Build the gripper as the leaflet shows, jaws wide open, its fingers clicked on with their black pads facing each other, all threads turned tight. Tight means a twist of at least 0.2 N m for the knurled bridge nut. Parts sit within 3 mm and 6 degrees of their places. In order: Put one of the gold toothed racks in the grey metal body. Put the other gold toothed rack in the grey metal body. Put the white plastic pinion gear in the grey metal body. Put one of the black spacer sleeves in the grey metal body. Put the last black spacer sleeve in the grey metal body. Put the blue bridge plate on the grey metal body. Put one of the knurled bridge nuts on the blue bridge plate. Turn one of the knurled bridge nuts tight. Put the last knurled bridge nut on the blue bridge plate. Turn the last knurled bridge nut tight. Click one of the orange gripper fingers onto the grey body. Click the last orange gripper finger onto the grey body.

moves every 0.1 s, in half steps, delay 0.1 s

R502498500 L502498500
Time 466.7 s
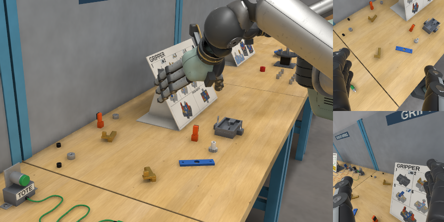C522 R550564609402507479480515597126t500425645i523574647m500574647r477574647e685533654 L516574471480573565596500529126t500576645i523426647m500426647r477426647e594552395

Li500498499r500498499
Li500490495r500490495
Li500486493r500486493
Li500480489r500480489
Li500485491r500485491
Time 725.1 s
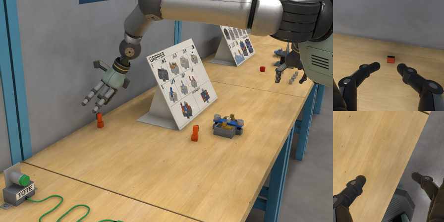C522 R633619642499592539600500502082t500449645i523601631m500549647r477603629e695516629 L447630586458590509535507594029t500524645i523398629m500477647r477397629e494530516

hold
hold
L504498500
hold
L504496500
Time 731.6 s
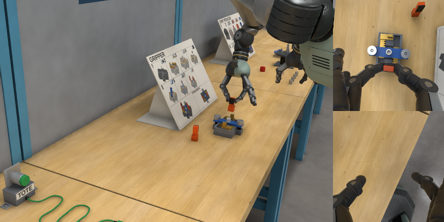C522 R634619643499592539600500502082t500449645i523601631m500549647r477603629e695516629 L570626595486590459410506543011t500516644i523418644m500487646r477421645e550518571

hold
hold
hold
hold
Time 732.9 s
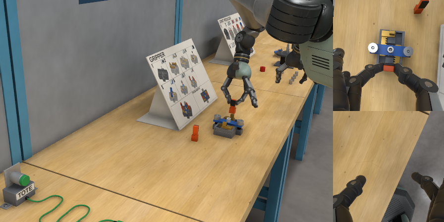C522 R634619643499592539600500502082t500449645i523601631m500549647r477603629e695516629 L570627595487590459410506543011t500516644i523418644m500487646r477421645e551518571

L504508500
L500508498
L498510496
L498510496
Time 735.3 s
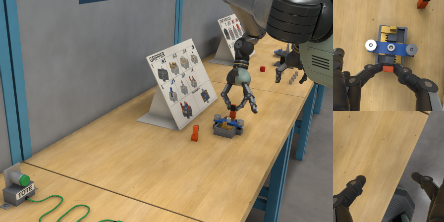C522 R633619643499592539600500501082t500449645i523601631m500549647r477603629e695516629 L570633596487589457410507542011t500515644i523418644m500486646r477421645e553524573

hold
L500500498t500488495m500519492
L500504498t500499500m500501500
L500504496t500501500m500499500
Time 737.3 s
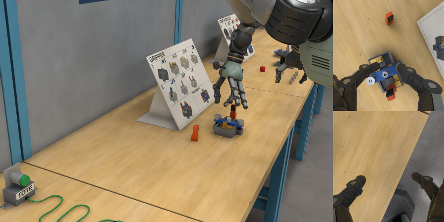C522 R633619643499592539600500502082t500449645i523601631m500549647r477603629e695516629 L553624581475595480457508590028t500524645i523398629m500477647r477403634e530505557

L438508440502574504500e435508452
L438510440500572506500e435514450
L442512442499568510500e441522452
L459518457499552510500e460524469
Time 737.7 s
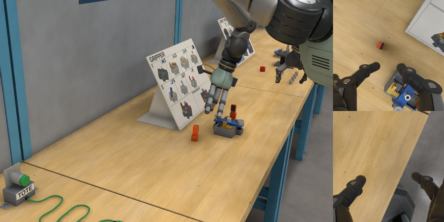C522 R633619643499592539600500502082t500449645i523601631m500549647r477603629e695516629 L539627569466594498510505599028t500524645i523398629m500477647r477405635e517507546

L476522472500530506500r500495496
L489514487500514504500
L498504496
Lr500496496
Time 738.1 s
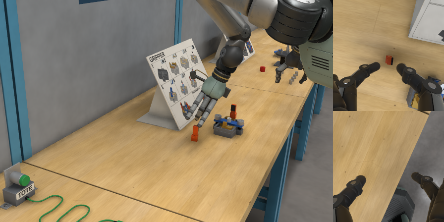C522 R633619643499592539600500502082t500449645i523601631m500549647r477603629e695516629 L534630564463593506530506595028t500524645i523398629m500477647r477402633e514510544

Lr500497497
Lr500497497
hold
hold
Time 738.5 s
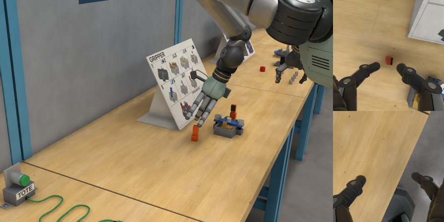C522 R633619643499592539600500502082t500449645i523601631m500549647r477603629e695517629 L534630565463593506531506595028t500524645i523398629m500477647r477401632e514510544

L502500500
hold
hold
hold
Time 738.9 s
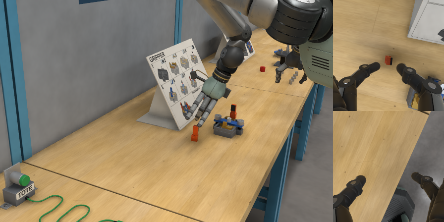C522 R633619643499592539600500502082t500449645i523601631m500549647r477603629e695517629 L535630565463593506530506595028t500524645i523398629m500477647r477401632e514510545

L498508498t500498499m500502499
L496520498t500495498i500502502m500507498r500498498e486530497
L494530498498500500500t500498500i500499500m500501500r500497497e480546495
L492536497t500496499i500501501m500505499r500498498e484546497
L494538498t500501501i500499499m500498501r500496496e494536504
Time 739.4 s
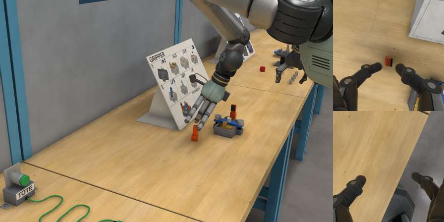C522 R633619643499592539600500502082t500449645i523601631m500549647r477603629e695516629 L533635565463593505530507595022t500521644i523397629m500481646r477402633e511518544

L498534498r500496496
L500524498i500497497r500496496
L500516498e492524496
L502508498t500501500e489520491
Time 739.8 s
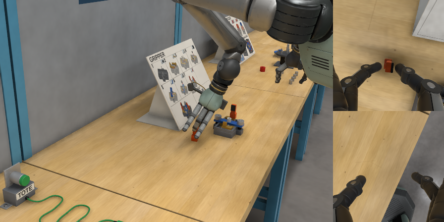C522 R633619643499592539600500502082t500449645i523601631m500549647r477603629e695517629 L533642565463593505530507595024t500521645i523400631m500480646r477402633e511523545

Le494508496
Lr500496496
hold
hold
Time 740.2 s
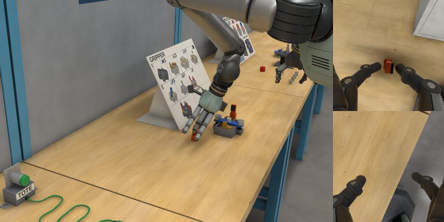C522 R633619643499592539600500502082t500449645i523601631m500549647r477603629e695516629 L533643565463593505530507595025t500522645i523400631m500480646r477402633e510525545

hold
L498498498t500496500i500498498m500503500r500495496
L498496500502498500500t500495500m500504500
Lt500495500m500505500
Lt500495500m500505500
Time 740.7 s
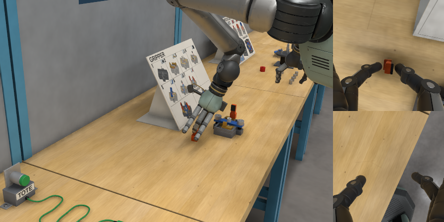C522 R633619643499592539600500502082t500449645i523601631m500549647r477603629e695516629 L533643565463593505530506595020t500520645i523400632m500482646r477400632e510524544

Lt500495500i500497497m500505500
Lt500495500m500505500
Lt500497500m500502500
Lt500492496i500498498m500513494r500501500
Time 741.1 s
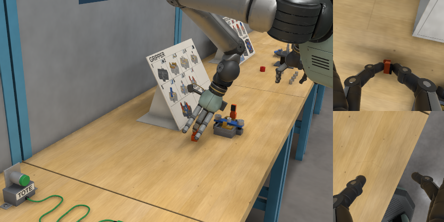C522 R633619643499592539600500502082t500449645i523601631m500549647r477603629e695516629 L533642565463593505529506595011t500515645i523401632m500486647r477398630e510524544

Lt500484492i500501500m500525487r500503503
Lt500477487i500504503m500534479r500506505
L500494498t500478488i500505504m500533480r500506505
L502484498i500504503r500507505
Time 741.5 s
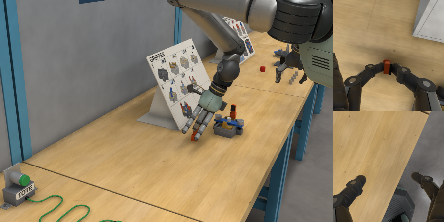C522 R633619643499592539600500502082t500449645i523601631m500549647r477603629e695516629 L533642565463593505529506595007t500513644i523406637m500488646r477403634e510524544

L514464503500502500500t500479489i500502502r500506504
L531446510500504498500i500502501r500504503
L565442524500510500500i500502501r500505503
L600448538500516500500e578462569
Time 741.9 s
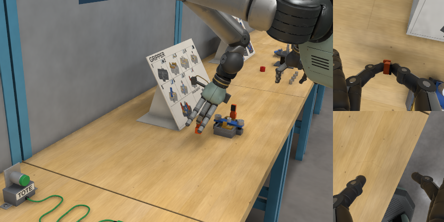C522 R633619642499592539600500502082t500449645i523601631m500549647r477603629e695516629 L539633568464593507533506594007t500513644i523413641m500488646r477410639e514518547

L612458543500518502500e603450581
L600468540500518502500i500497498r500503502e596456564
L568488526500512500500r500504502
L533506510
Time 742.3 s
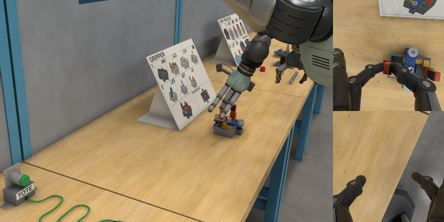C522 R634619643499592539600500501082t500449645i523601631m500549647r477603629e695516629 L560626576464592511544507589007t500513644i523415643m500488646r477415642e533510561

L510508501500502500500
L500504498r500502501
hold
L500498498500500498500
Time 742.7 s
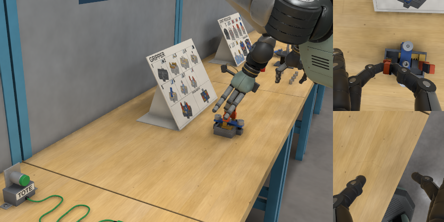C522 R633619643499592539600500502082t500449645i523601631m500549647r477603629e695516629 L561628577464592511545507589007t500513644i523415642m500488646r477419644e535512562

hold
hold
L500502500500500504500e515498509
L498504504500498506500e529494514
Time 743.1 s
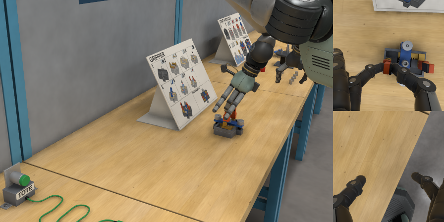C522 R634619643499592539600500502082t500449645i523601631m500549647r477603629e695516629 L561627577464593511545507589007t500513644i523415642m500488646r477419644e534511562

L500506504500498506500e527492514
L498508500e521494509
L500508498
L498508498
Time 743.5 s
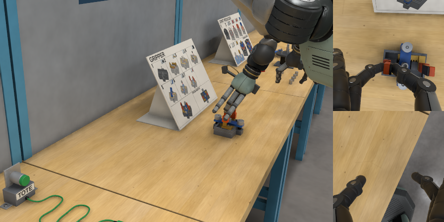C522 R634619643499592539600500502082t500449645i523601631m500549647r477603629e695516629 L561630578461591510544509589007t500513644i523415642m500488646r477419644e541510565

L498512498
L498514498
L500514496
L500512496
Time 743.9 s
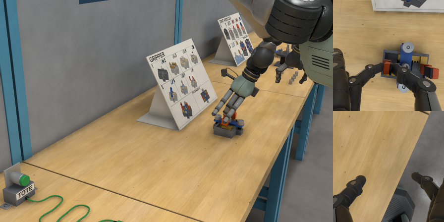C522 R633619643499592539600500502082t500449645i523601631m500549647r477603629e695516629 L561632578461592510544509589007t500513644i523414642m500488646r477419644e541512566

L500512498
L500516498
L498520496
L498522494
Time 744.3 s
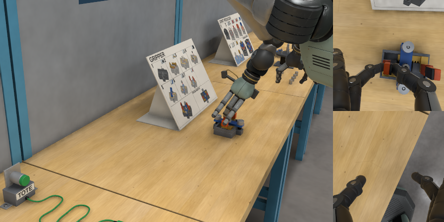C522 R634619643499592539600500502082t500449645i523601631m500549647r477603629e695516629 L561634578460591511544508589007t500512643i523414642m500487645r477419644e541514566

L500522494500500498500
hold
hold
L498510494
L499502492
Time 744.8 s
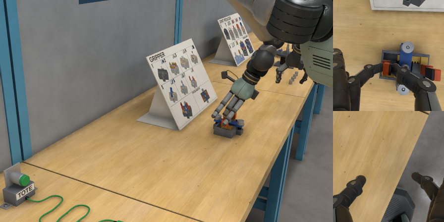C522 R634619643499592539600500502082t500449645i523601631m500549647r477603629e695517630 L561634578460591512544508589007t500511643i523414642m500487645r477419644e541514566

L498500494
L500496494
L502494494
L500492496
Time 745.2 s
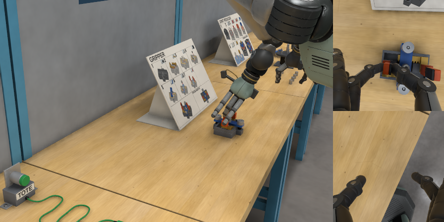C522 R633619643499592539600500502082t500449645i523601631m500549647r477603629e695516629 L561633578461591511544508589007t500512643i523414642m500487645r477419644e541513566

hold
hold
hold
L500500496t500483492i500498499m500526487r500501500
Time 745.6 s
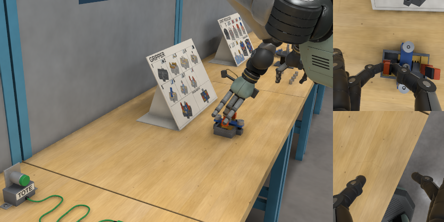C522 R633619643499592539600500502082t500449645i523601631m500549647r477603629e695516629 L561633578461592511544508589007t500512644i523414642m500487645r477419644e540513566

L500506496t500494498i500499500m500509497r500501500
Lt500501500m500500501r500499500
Li500501500m500500499r500499500
Lt500501500m500500499
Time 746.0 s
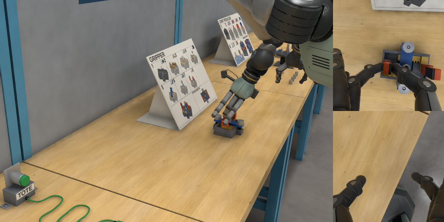C522 R634619643499592539600500502082t500449645i523601631m500549647r477603629e695516629 L561633578461591511544508589010t500514644i523414642m500486646r477419644e541513566

Lt500501500m500500499
Lt500504500i500496497m500498500r500499499
Lt500509500i500494496m500493500r500492495
L500492496t500511501i500488492m500490501r500488493
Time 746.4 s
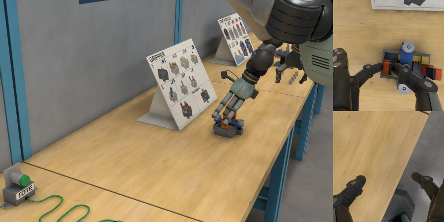C522 R633619643499592539600500502082t500449645i523601631m500549647r477603629e695516629 L561634578461591511544508589017t500517644i523419645m500483646r477417643e541514566

L500480496i500482487m500493501r500487491
L500462498i500484489r500488492
L494448496t500502500i500489492r500491493
L465446476500504498500r500492494
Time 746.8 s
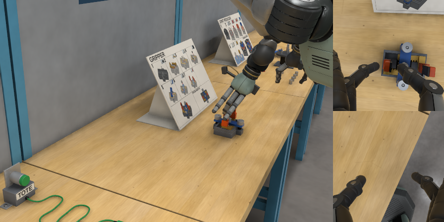C522 R634619643499592539600500502082t500449645i523601631m500549647r477603629e695516629 L561628578461591511544508589031t500525645i523406637m500476646r477404634e540510565

L433450454502508496500i500496496e426450431
L410466438504510496500i500494495e405460412
L398480431504510496500
L398486431504510496500r500499499
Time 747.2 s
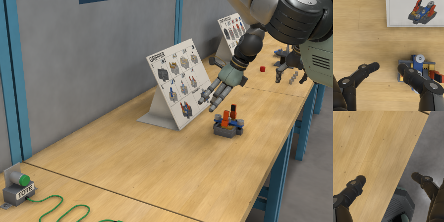C522 R633619643499592539600500502082t500449645i523601631m500549647r477603629e695516629 L543619567464592516551504586032t500525645i523398630m500476646r477398630e519499545

L406486436504512496500
L435490452504508498500e420518373
L472498472502506498500e438556410
L487498487r500498498e433612416
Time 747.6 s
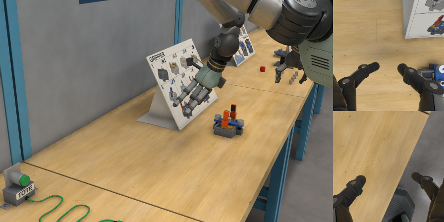C522 R633619642499592539600500502082t500449645i523601631m500549647r477603629e695516629 L529617557467592522556500583032t500525645i523397629m500476646r477399631e503501522

L481498487500502500500e445624414
L475496484e468586430
L485496489e488542465
hold
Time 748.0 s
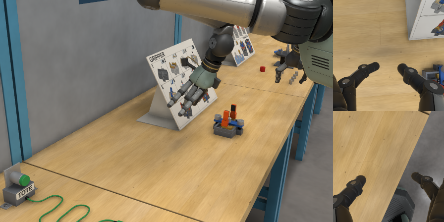C522 R633619643499592539600500502082t500449645i523601631m500549647r477603629e695516629 L524616555468592522557500582032t500525645i523397629m500476646r477399631e492522504

hold
hold
hold
hold
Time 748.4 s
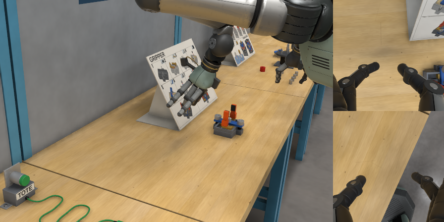C522 R633619643499592539600500502082t500449645i523601631m500549647r477603629e695516629 L524616555468592522557500582032t500525645i523397629m500476646r477399631e492523503

hold
hold
hold
hold
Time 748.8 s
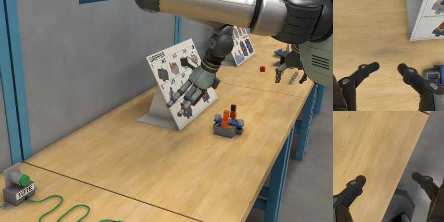C522 R633619643499592539600500502082t500449645i523601631m500549647r477603629e695516629 L524616555468592522557500582032t500525645i523397629m500476646r477399631e492523503

hold
hold
hold
hold
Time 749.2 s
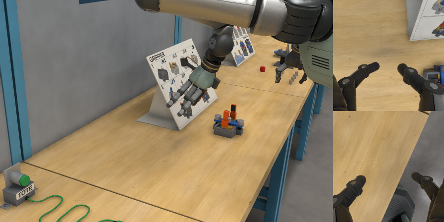C522 R633619643499592539600500502082t500449645i523601631m500549647r477603629e695516629 L524616555468592522557500582032t500525645i523397629m500476646r477399631e492523503

hold
hold
hold
hold
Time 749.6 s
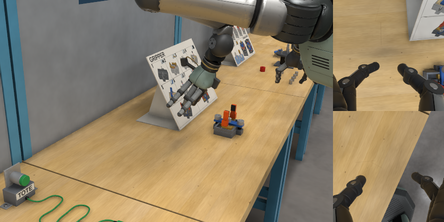C522 R633619643499592539600500502082t500449645i523601631m500549647r477603629e695516629 L524616555468592522557500582032t500525645i523397629m500476646r477399631e492523503

done
